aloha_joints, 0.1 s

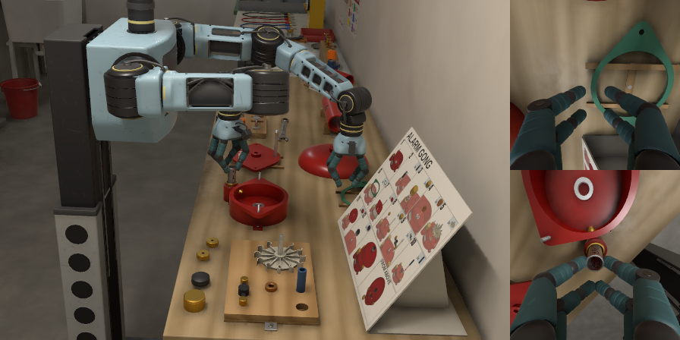R joints 93 3 -103 116 87 -77 -105, 258 59 94, 0 0 -100, -79 -61 0, 17, tips 19 -17 131, 19 17 131, -19 7 127, -19 -7 127. L joints 91 8 -113 55 -76 72 45, 575 64 63, 0 0 -100, 100 1 0, 24, tips 19 20 131, 19 -20 131, -19 -20 131, -19 20 131. Torso joints 770. Base. Camera 335 -1371 733, 0 91 -41, 100 2 4
[1.587, 0.145, -1.966, 0.967, -1.329, 1.254, 0.791, 0.21, 0.019, 0.020, 0.131, 0.019, -0.020, 0.131, -0.019, -0.020, 0.131, -0.019, 0.020, 0.131, 1.622, 0.059, -1.802, 2.031, 1.516, -1.345, -1.827, 0.15, 0.019, -0.017, 0.131, 0.019, 0.017, 0.131, -0.019, 0.007, 0.127, -0.019, -0.007, 0.127, 0.770, 0.000, 0.000, 0.000]

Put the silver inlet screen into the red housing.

[1.587, 0.145, -1.966, 0.967, -1.329, 1.254, 0.791, 0.21, 0.019, 0.020, 0.130, 0.019, -0.020, 0.131, -0.019, -0.020, 0.131, -0.019, 0.020, 0.131, 1.611, 0.055, -1.819, 2.027, 1.498, -1.334, -1.824, 0.03, 0.019, -0.009, 0.128, 0.019, 0.004, 0.125, -0.019, 0.005, 0.126, -0.019, -0.005, 0.126, 0.770, 0.000, 0.000, 0.000]
